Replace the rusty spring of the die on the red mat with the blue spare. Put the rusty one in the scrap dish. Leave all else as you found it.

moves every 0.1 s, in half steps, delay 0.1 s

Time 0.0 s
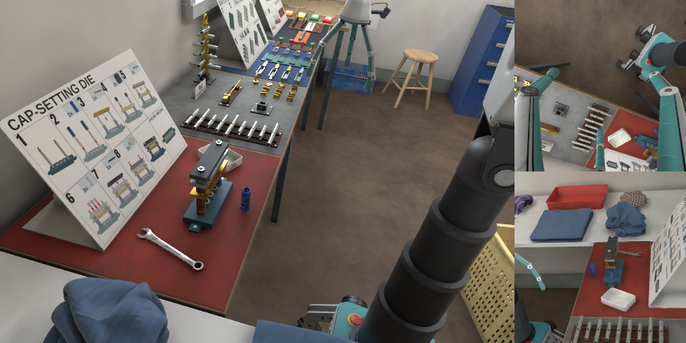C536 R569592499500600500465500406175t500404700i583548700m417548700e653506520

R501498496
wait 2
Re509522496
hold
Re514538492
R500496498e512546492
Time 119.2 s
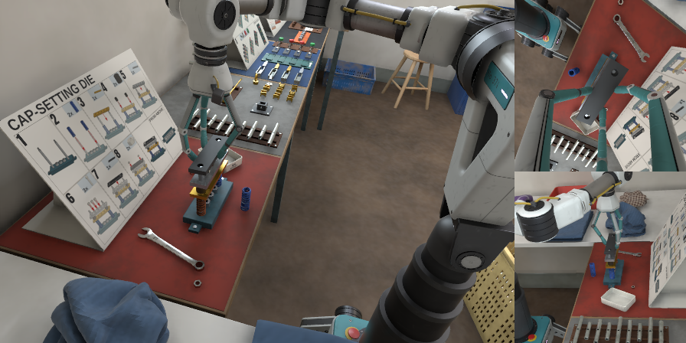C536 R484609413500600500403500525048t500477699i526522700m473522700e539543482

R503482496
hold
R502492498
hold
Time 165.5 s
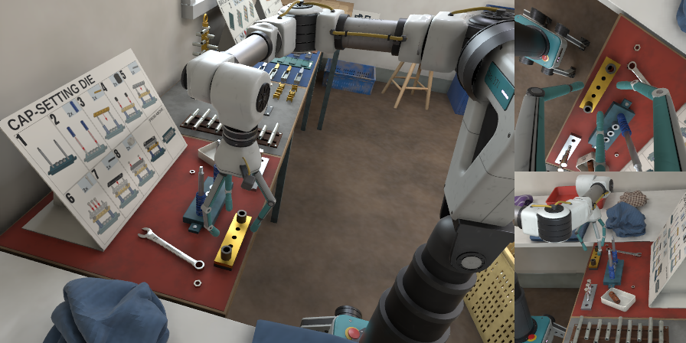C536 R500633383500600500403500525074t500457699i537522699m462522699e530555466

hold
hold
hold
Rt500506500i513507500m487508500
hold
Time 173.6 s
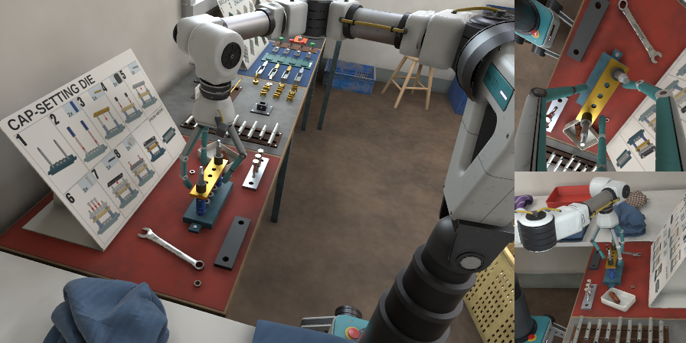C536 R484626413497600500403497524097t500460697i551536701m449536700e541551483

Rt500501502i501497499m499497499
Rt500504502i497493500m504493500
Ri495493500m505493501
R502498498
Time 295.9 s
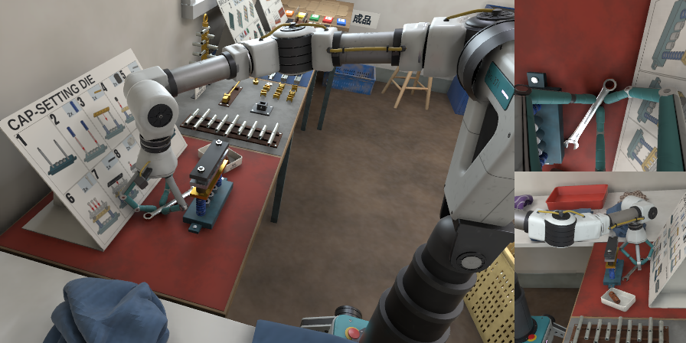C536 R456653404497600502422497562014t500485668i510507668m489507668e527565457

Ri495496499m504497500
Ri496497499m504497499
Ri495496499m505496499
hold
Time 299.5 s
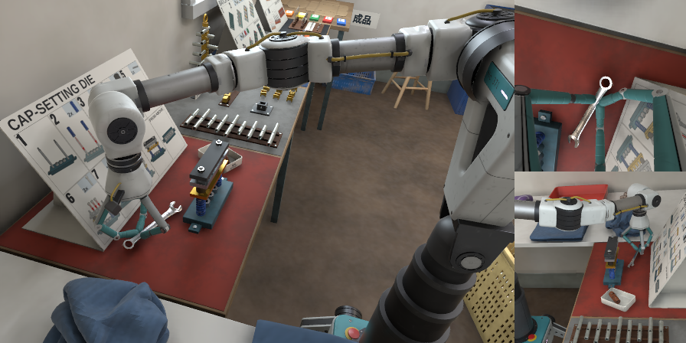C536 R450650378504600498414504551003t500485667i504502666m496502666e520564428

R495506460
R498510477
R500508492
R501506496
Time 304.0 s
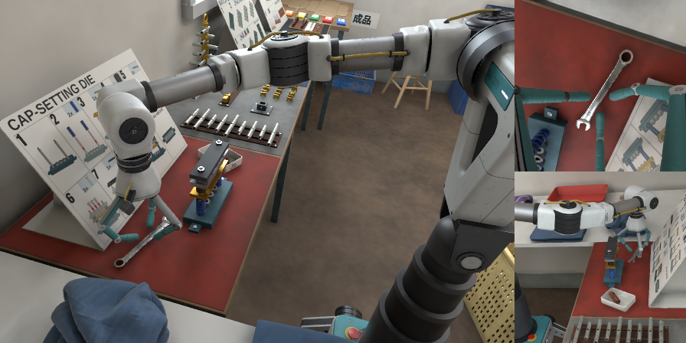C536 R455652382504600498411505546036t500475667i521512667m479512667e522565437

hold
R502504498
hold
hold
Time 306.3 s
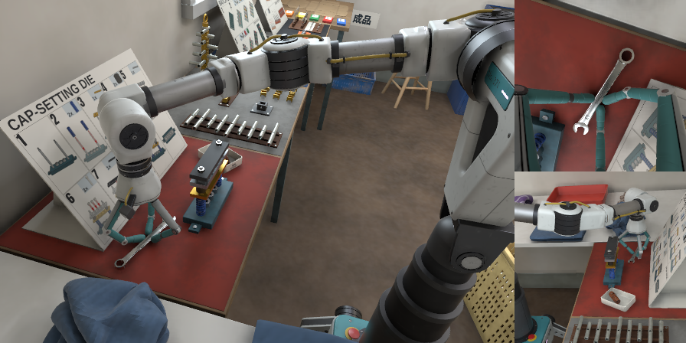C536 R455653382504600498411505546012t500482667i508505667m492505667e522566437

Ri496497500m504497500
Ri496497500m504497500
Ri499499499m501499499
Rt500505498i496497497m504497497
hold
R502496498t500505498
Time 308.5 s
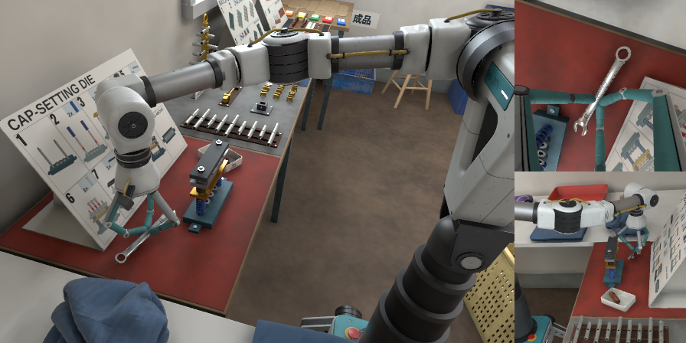C536 R455648382504600498411505546004t500484667i504502666m496502666e522563438

R502478498t500513492i486492491m514492491
R502454498498502500500
R503414505494512501500t500514492i484492490m515491490
R504376511488526500500
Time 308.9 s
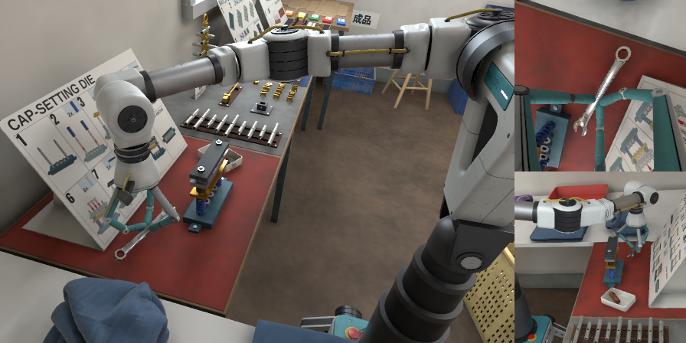C536 R455642382504600497412505548004t500484667i504502666m496502666e522560440

R508348522482544497500t500515491i483491489m517491489
R511342530477560492500
R515372541468580484500t500516490i483491488m517490488
R517410552462596476500
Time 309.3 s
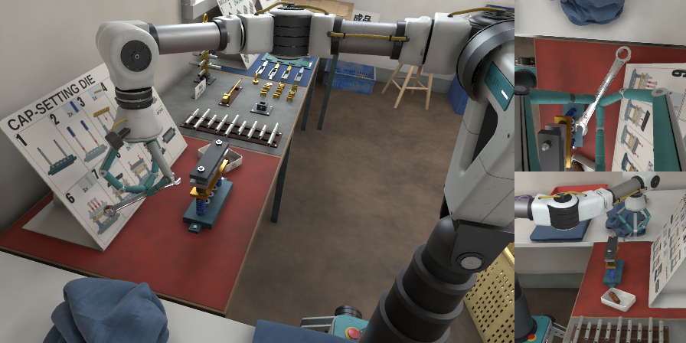C536 R456618386504599483431515571004t500484667i504502666m496502666e524552453

R518456558457604468500
R516488558456602463500
R513514541467576469500
R508526524480548478500
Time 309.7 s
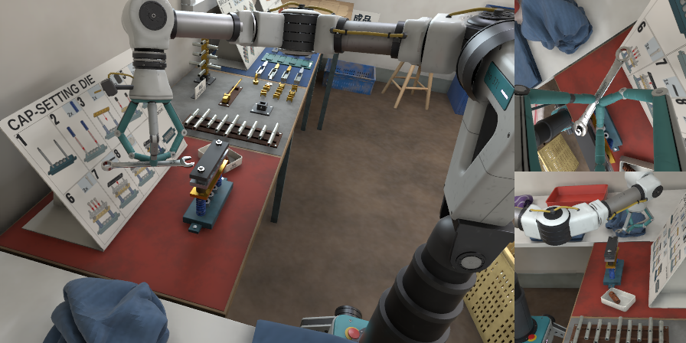C536 R459613394505591458484542589004t500484667i504502666m496502665e532559469

R505524507490522488500
R504518501
R502510498498504498500
hold
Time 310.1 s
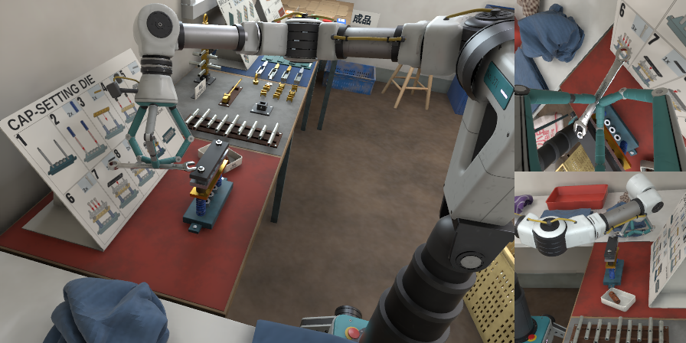C536 R459617395505588453495547588004t500484667i504502666m496502665e534563471

hold
hold
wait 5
R506500499500500502500
R512504500497500504500
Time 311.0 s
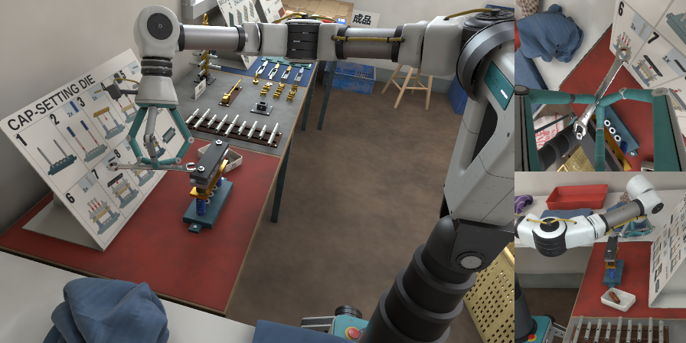C536 R459617395505588453495547588004t500484667i504502666m496502665e534563471

R518504503
R522504504
R519502506
R518502503
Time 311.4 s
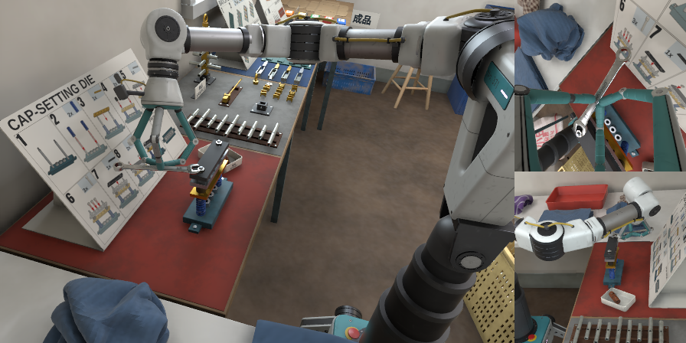C536 R462618396504588452495548588004t500484667i504502666m496502665e537565474

R514500503
hold
hold
hold
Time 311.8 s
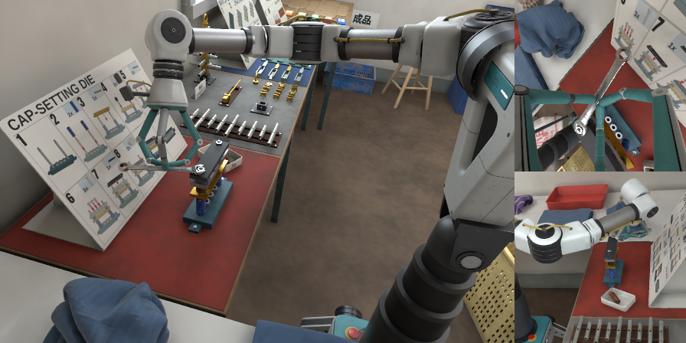C536 R464618396504588452495548588004t500484667i504502666m496502665e538565475

hold
R504498503500510500500
R504498509500518500500
R506496513500526502500
R505496515500526500500
R505498515500526500500
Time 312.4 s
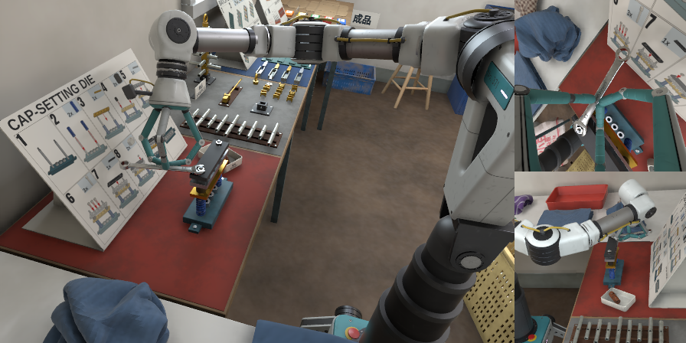C536 R464618397498588452503548588004t500484667i504501666m496502666e541566479

R505498515500524500500
R506498513500518500500
R504496511500512500500m517491489
hold
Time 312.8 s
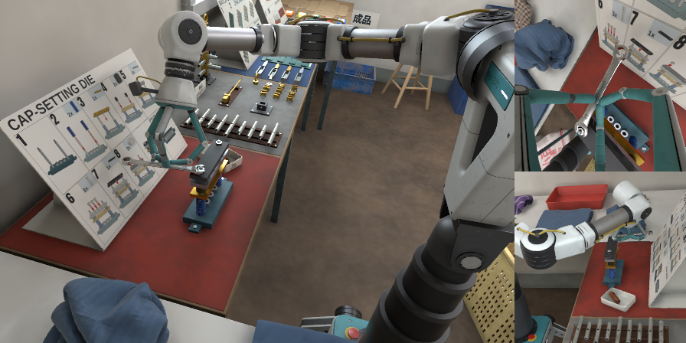C536 R464618399493588452514548586004t500484667i505501666m497502666e543566482

R503498507500504500500
R503498507
hold
hold
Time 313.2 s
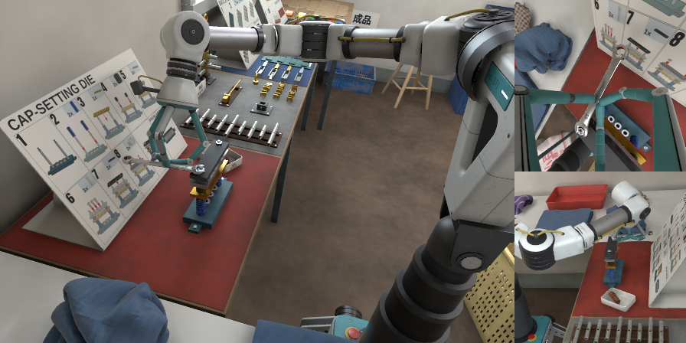C536 R464618399492588452516548586004t500484667i505501666m497502666e544566483

R504496511500512500500
R507496516500520500500
R508496522500528500500
R510498522500528500500
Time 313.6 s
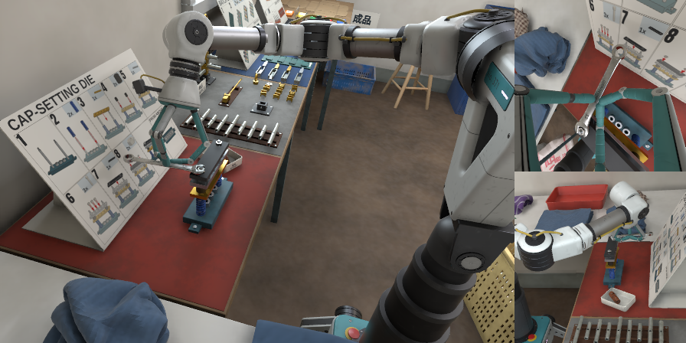C536 R464618400488588453523548585004t500483667i505501666m497501666e546566485

R510498524500530500500i482492488
R512498525500530500500
R512496525500528500500
R512496523500524500500
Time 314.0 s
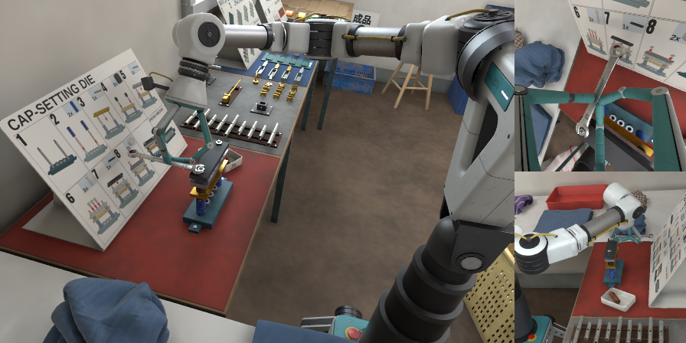C536 R464618403481588456536548580004t500482668i505500667m497501666e549566489

R510498520500518500500
R509498518500514500500
hold
R508496514
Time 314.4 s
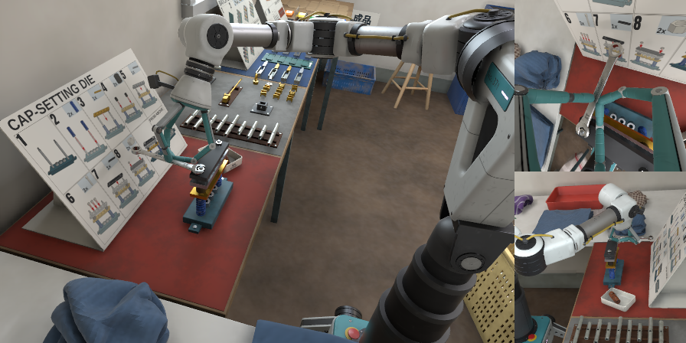C536 R464618404477588458542548577004t500482668i505500667m498500666e551565490

hold
hold
hold
R505498507500494500500
R502498502500486500500
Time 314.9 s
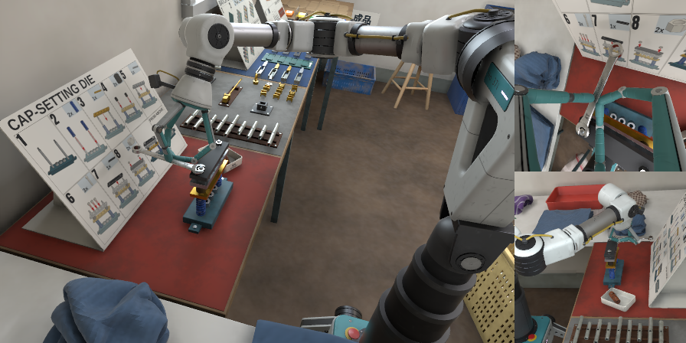C536 R464618404477588458542548577004t500482668i505500667m498500666e551565490

R498498498500478500500
R495496493500474502500
R487496493500480502500
R478496496500488502500
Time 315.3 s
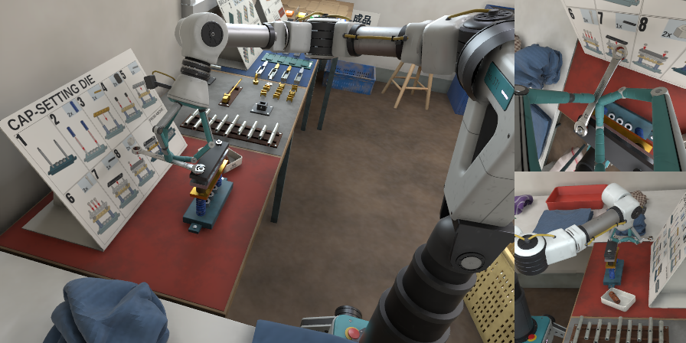C536 R464618404483588455533548581004t500483667i504501666m497501666e548566488

R470488498
R467478502500496500500
R481464515500488500500
R500458533502474500500
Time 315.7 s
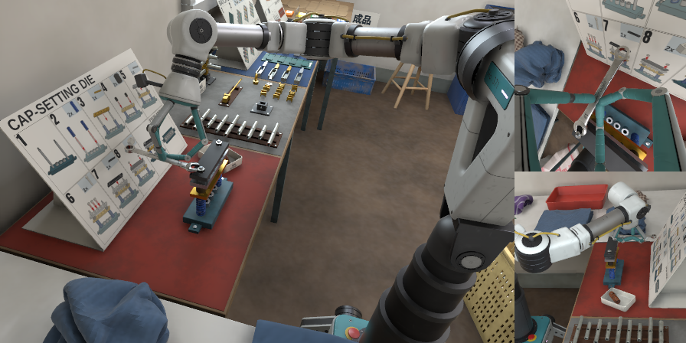C536 R460617404484588455529548583003t500484667i504501666m496502666e545564485

R522470569502450500500
R535488596500432500500
R533510586500438500500
R524522555498458500500
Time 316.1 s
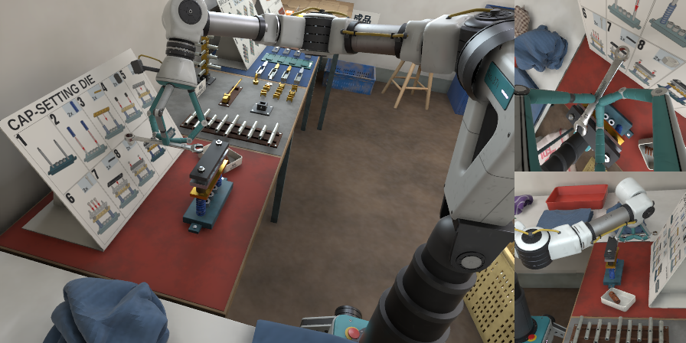C536 R464613417499588452501548588003t500484667i504501666m496502666e546563486

R512522523500478500500
R507516507
R504508501
hold
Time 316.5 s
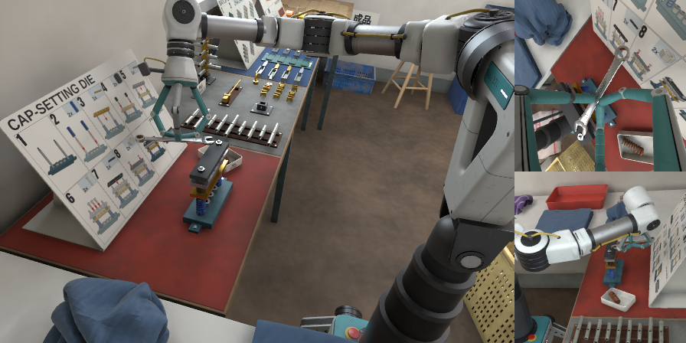C536 R466616421504588452493548587003t500484667i504501666m496502666e546564486

R502500498
hold
hold
R507502497500496500500
R513504496498492498500
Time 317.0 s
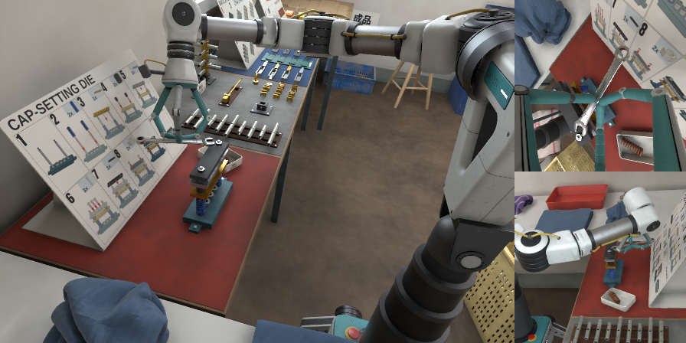C536 R466617421504588452493548587003t500484667i504501666m496502666e546564486

R518504499
R522502502
R521500506
R519500506
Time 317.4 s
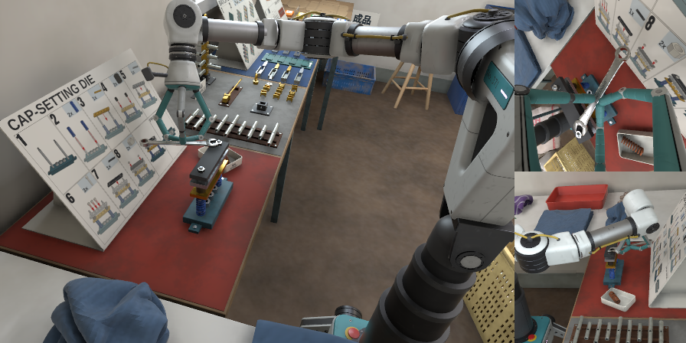C536 R470618421507587452490549587003t500484667i504501666m497501666e548565487

R514500503
R508500500
hold
hold
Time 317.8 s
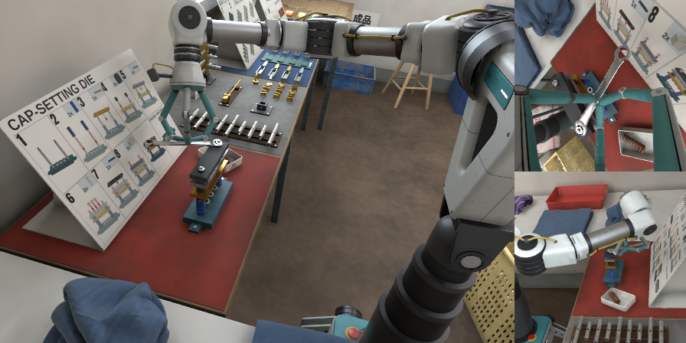C536 R471619422507587452490549587003t500484667i505501666m497501666e549565489

hold
R503496507500512500500
R504496513500524500500
R504496521500536500500
R506498522500538500500
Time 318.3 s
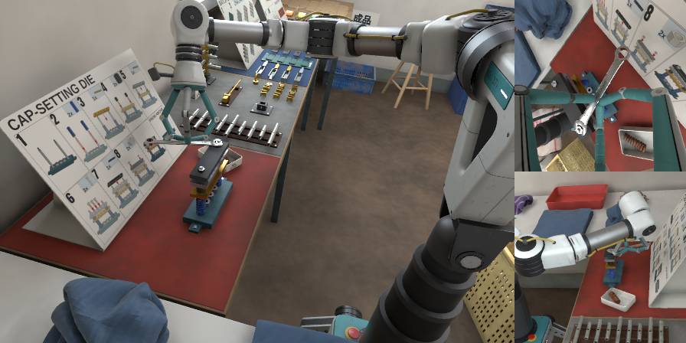C536 R471618423503587451497549587003t500484667i505501666m497501666e552566491

R506498523502540500500
R508498524500538500500
R510496524500540500500
R509496526500540500500
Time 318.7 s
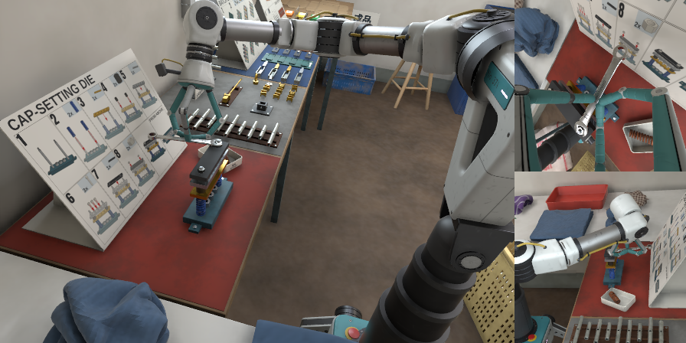C536 R470619426492587452516548586004t500483668i505501666m497501666e558566496

R511496529500540500500
R513496529500540500500
R513498529500538500500
R513498527500534500500
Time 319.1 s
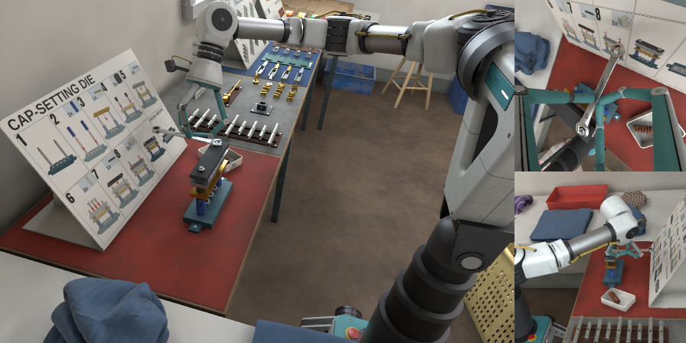C536 R471618429482588455535548580004t500482668i505500667m498500666e565565501

R512498523500526500500
R510496520500518500500
R509498516
hold
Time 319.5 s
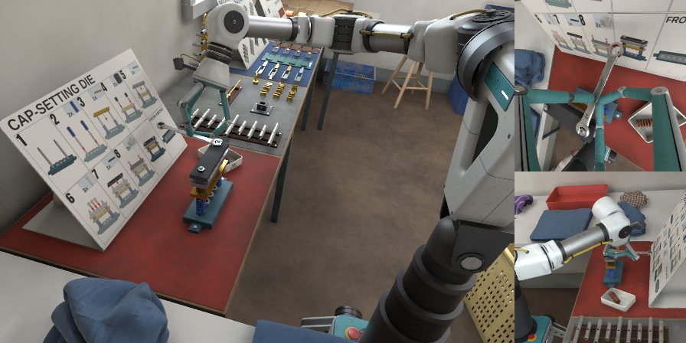C536 R471619431476588458545548575004t500482668i506499667m498500666e568565503

R508498514500504500500
hold
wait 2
R504496509498494500500
R501496504498486500500
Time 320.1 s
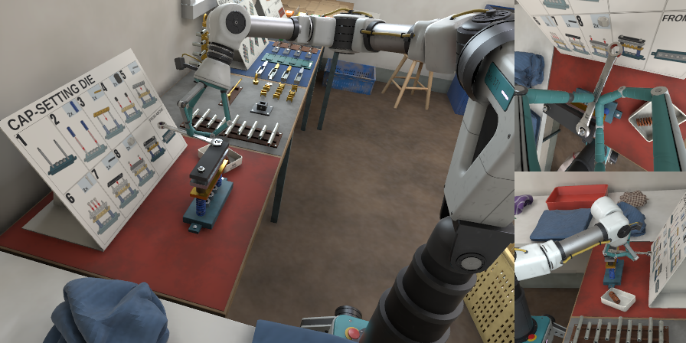C536 R471619431476588459546548575005t500482668i506499667m498500666e568565503

R498498500498478500500
R495498495500476502500
R487496495500482502500
R478494498
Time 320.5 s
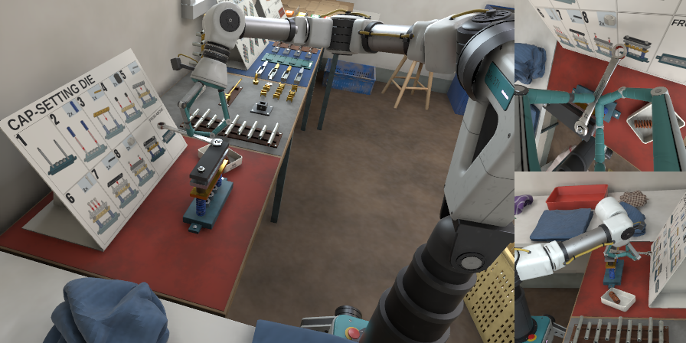C536 R471619431481588456537548580004t500483668i505500666m497501666e565566501

R469486500500496502500
R463476501500500500500
R471462492500514492500
R485456473501532482500
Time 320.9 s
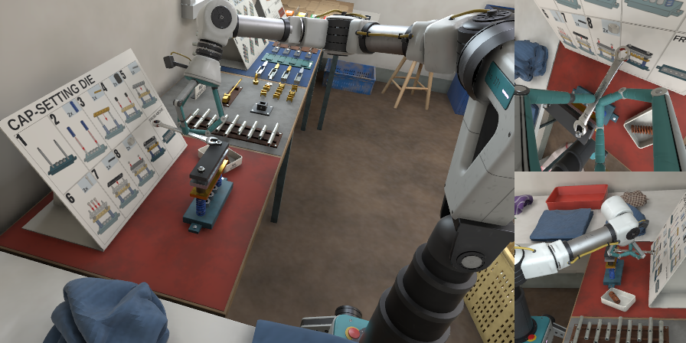C536 R466617431482587455535549580003t500484667i504501666m496502666e560565498

R495462450502562466500
R499476431503590452500
R499488418504612444500
R500492413507624442500
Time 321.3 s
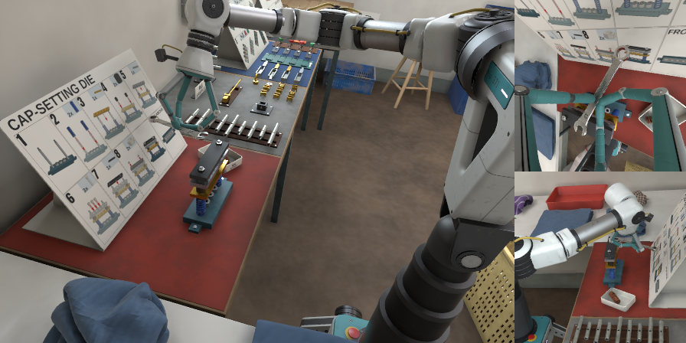C536 R465612424485591462570537561003t500484667i504501666m496502666e552559493

R501494411510630445500
R501496411512632449500
R498496412512634456500
R498496412516636460500
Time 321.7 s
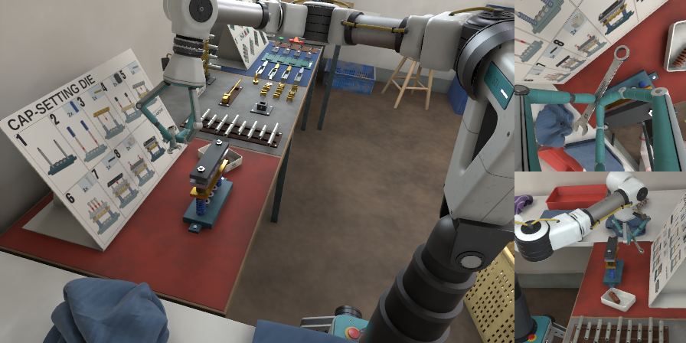C536 R465612411492597476600508496003t500484667i504501666m496501666e539554481

R500496413519636465500
R501496411520636469500
R501502411523638476500
R501514411526638482500
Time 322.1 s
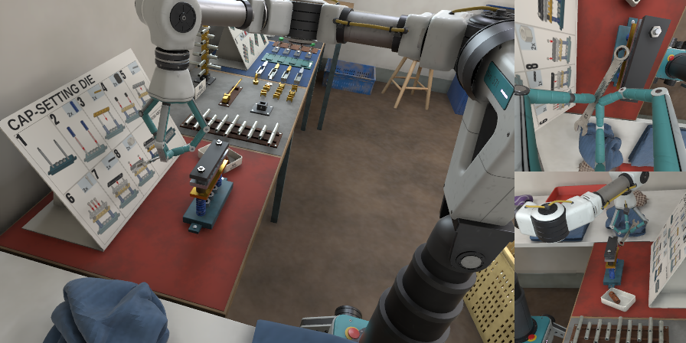C536 R465612397498599490568494427003t500484667i504501666m496501666e528550464

R501548411527640487500
R501582411528638491500
R502618415529632495500
R500634423528620501500
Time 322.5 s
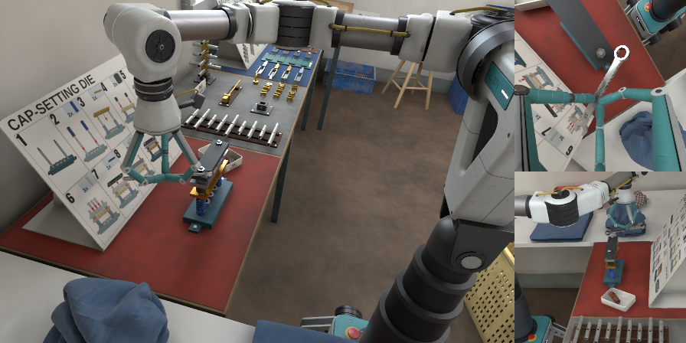C536 R465621384505600505495505400003t500484667i504501666m496501666e521552443

R501636441524590502500
R501626462515558505500
R501598482507530503500
R503568493
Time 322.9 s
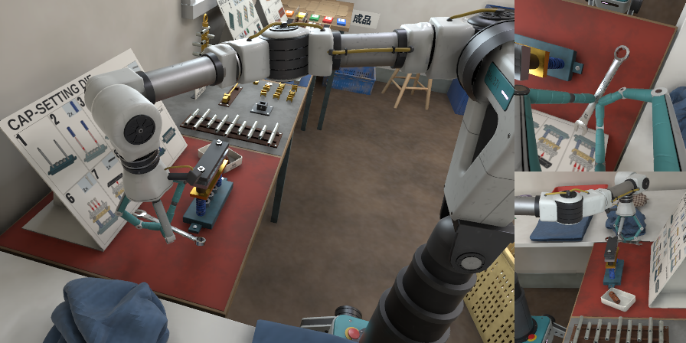C536 R465643375510599514448517416003t500484667i504501666m496501666e520562428

R503542496
R502526498
R500516498
hold
